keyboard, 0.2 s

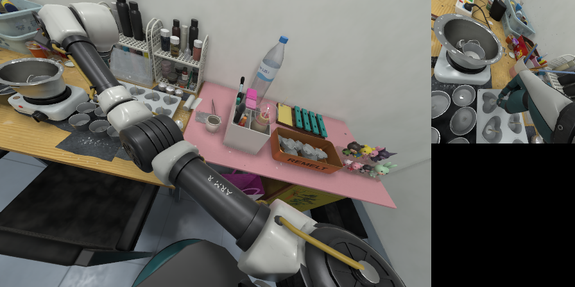R -336 351 474, 0 100 0, -78 0 63, 0, tips 15 37 125, 17 52 125, 6 43 70, -9 40 63, -21 39 57. Base. Head -38 36. Camera 429, 17 78 61, 98 -22 0

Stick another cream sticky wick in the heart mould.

> f12 w1 i1 j1
